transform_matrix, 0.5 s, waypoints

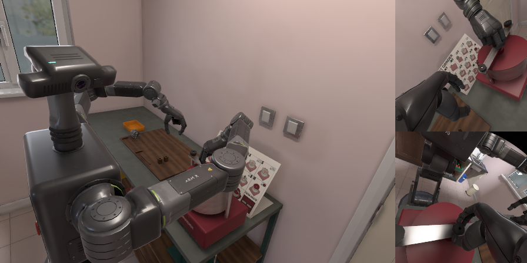R 492 12 287, 0 1 -100, -84 54 0, 28, tips 17 23 125, 24 67 126, 5 65 125, -10 43 56, -22 42 51. L 461 258 348, 0 0 -100, -88 48 0, 41, tips 15 -19 124, 24 -75 126, 7 -75 125, -10 -40 66, -22 -39 60. Base. Camera -61 -550 812, 58 70 -43, 79 -60 8
right matrix: -0.535 -0.845 0.000 0.492 -0.845 0.535 0.007 0.012 -0.006 0.004 -1.000 0.287; gripper: 0.028; thumb: 0.017 0.023 0.125; index: 0.024 0.067 0.126; middle: 0.005 0.065 0.125; ring: -0.010 0.043 0.056; little: -0.022 0.042 0.051
left matrix: -0.481 -0.877 0.000 0.461 -0.877 0.481 0.002 0.258 -0.002 0.001 -1.000 0.348; gripper: 0.041; thumb: 0.015 -0.019 0.124; index: 0.024 -0.075 0.126; middle: 0.007 -0.075 0.125; ring: -0.010 -0.040 0.066; little: -0.022 -0.039 0.060
base: 0.000 0.000 0.000

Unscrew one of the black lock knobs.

right matrix: -0.998 -0.064 0.000 0.491 -0.064 0.998 0.003 0.012 -0.001 0.003 -1.000 0.286; gripper: 0.039; thumb: 0.016 0.019 0.124; index: 0.024 0.074 0.126; middle: 0.006 0.073 0.125; ring: -0.010 0.040 0.063; little: -0.021 0.039 0.055
left matrix: -0.482 -0.876 -0.003 0.461 -0.876 0.482 0.004 0.259 -0.002 0.005 -1.000 0.347; ring: -0.010 -0.040 0.067; little: -0.021 -0.039 0.060
